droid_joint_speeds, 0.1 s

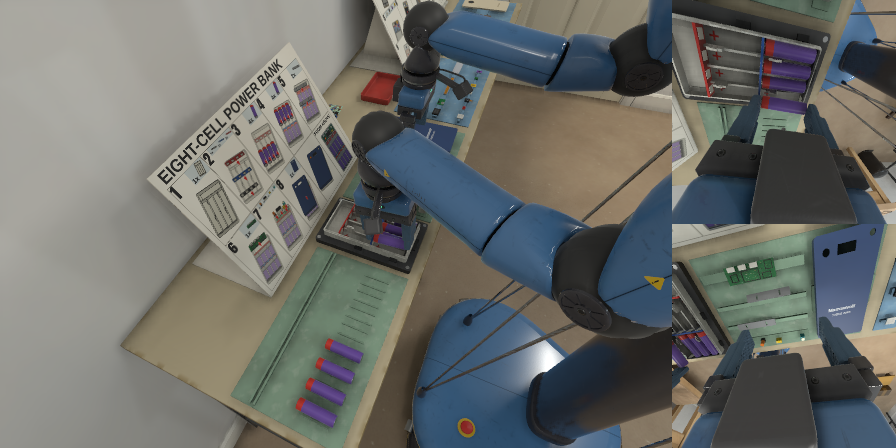R joints 0 -3 100 0 -98 0, 421 -217 104, 0 0 -100, 0 -100 0, 94. L joints -29 4 85 3 -95 -61, 382 32 63, -12 0 -99, -99 1 12, 64. Torso joints 845. Base. Camera 270 422 626, 30 -53 -79, -91 -42 -7

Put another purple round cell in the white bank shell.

[0.00, 0.00, 0.00, 0.00, 0.00, 0.00, 0.00, 0.00, 0.01, -0.07, 0.00, 0.07, 0.00, 0.43, 0.000, 0.000, 0.000, 0.00]
